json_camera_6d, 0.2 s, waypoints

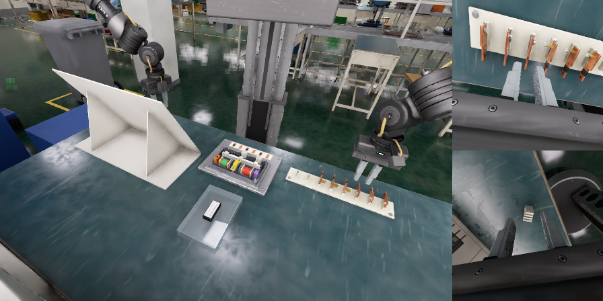R -277 -191 934, -3 78 63, 67 -45 59, 38. L 394 78 632, -3 78 62, -88 -31 35, 20. Base. Camera 502, 3 -78 -62
{"right": {"position": [-0.277, -0.191, 0.934], "rotation": [-0.743, -0.438, 0.506, 0.669, -0.449, 0.593], "gripper": 0.038}, "left": {"position": [0.394, 0.078, 0.632], "rotation": [-0.468, 0.541, -0.698, -0.883, -0.312, 0.350], "gripper": 0.020}, "base": [0.000, 0.000, 0.000]}

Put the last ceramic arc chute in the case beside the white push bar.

{"right": {"position": [-0.276, -0.184, 0.938], "rotation": [-0.515, -0.550, 0.658, 0.857, -0.301, 0.419], "gripper": 0.038}, "left": {"position": [0.394, 0.078, 0.632], "rotation": [-0.468, 0.542, -0.698, -0.883, -0.312, 0.350], "gripper": 0.020}, "base": [0.000, 0.000, 0.000]}
